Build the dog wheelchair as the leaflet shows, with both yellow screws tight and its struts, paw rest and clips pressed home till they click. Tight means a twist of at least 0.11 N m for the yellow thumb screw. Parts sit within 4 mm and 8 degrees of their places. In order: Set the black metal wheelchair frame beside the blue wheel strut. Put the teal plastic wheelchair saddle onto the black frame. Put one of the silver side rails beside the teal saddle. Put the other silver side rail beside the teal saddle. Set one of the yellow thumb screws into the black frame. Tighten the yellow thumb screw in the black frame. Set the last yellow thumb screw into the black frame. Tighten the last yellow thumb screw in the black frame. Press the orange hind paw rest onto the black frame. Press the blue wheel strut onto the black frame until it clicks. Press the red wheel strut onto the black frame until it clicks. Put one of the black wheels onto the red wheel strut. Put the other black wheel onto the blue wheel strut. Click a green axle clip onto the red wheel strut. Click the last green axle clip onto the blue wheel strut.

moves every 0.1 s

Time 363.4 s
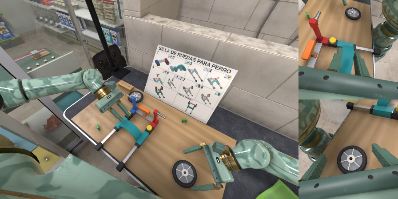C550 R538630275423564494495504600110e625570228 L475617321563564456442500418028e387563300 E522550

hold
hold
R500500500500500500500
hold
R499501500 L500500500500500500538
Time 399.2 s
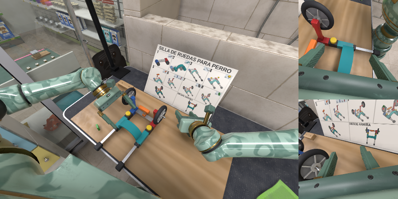C550 R541618330490551585599517501056e607555266 L474615321564563456444499417110e387568297 E522550

R520531493488506488500e491499508
R516525493490505490500
R511517495494503493500
R506510497496501496500
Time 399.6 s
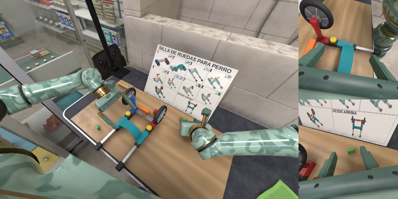C550 R548630327505563577600501493056e603556268 L474616321563564456443500418110e387568297 E522550

hold
hold
hold
R500499499
R500501500500500500494 L500502499500500500460
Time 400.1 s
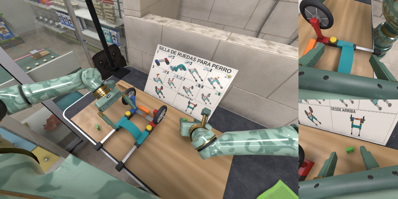C550 R549630327506564576600500493056e603556269 L474616321563564456443500418110e387568297 E522550

R501506503500498500500 L501507498500500500460
R501513506500496500500 L503513496500500500468
R502520509500494500500 L505520494500500501500
R502523510500493500500e501516494 L506523493
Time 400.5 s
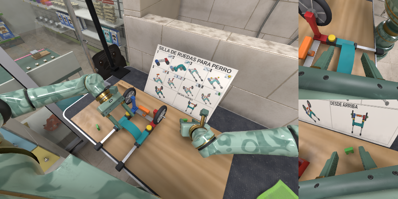C550 R549637331501564577600500499050e602557269 L476623319563564456443499418066e388571297 E522550

R501520509500494500500 L505521494
R501516507 L504516495
R500511505 L503510496
R500507502500499501500 L502506498
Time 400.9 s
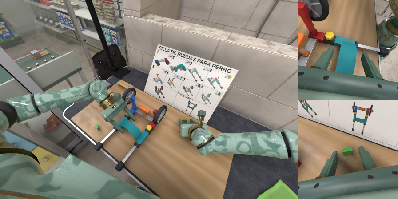C550 R550643334497564577600500503050e601563267 L478629317562564456443499418066e390575296 E522550

L501503499
hold
R500499500
hold
hold
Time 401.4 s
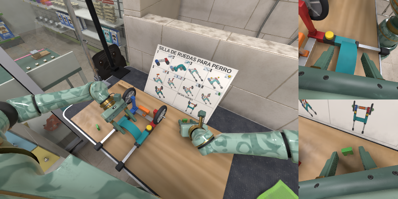C550 R550644334497564576600501504050e601563267 L478630317562564456443499418066e390575296 E522550

R500499500501500500460 L500499500500500500460
R500499500501500500460 L500499500500500500460
R500500499500500500460 L500500500500500500460
R500500499500500500490 L500500500500500500490
R500500499500500500490 L500500500500500500490
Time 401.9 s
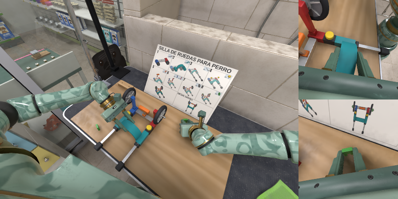C550 R550644334497564577600500504023e601563267 L478630317562564456443499418039e391575296 E522550

R500500500500500500490 L500500500500500500490
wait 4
R500495500
R500488500499500499500
R498481498498498499500
